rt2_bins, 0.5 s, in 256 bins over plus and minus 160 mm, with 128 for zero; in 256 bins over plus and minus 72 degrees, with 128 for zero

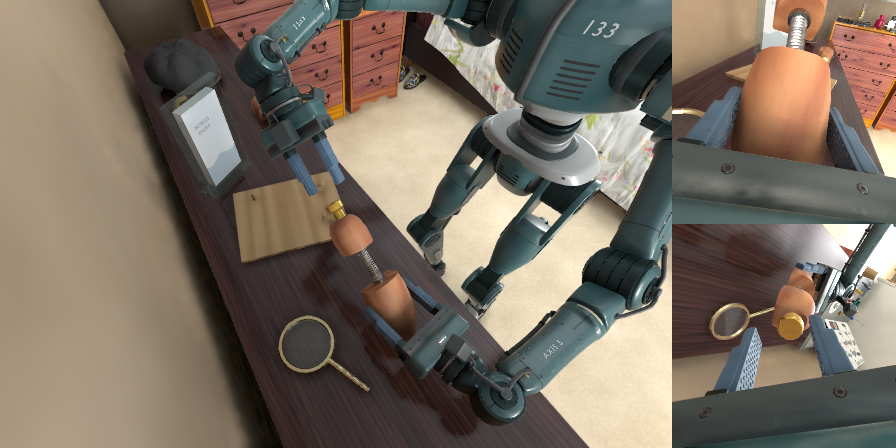R 583 -42 1115, -5 71 -70, -63 52 58, 47. L 577 142 975, 14 -99 -2, -99 -14 -7, 75. Camera 762 301 1520, -29 -51 -81, -83 55 -5

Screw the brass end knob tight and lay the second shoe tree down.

0 125 124 123 128 128 128 147 100 143 100 164 138 132 109
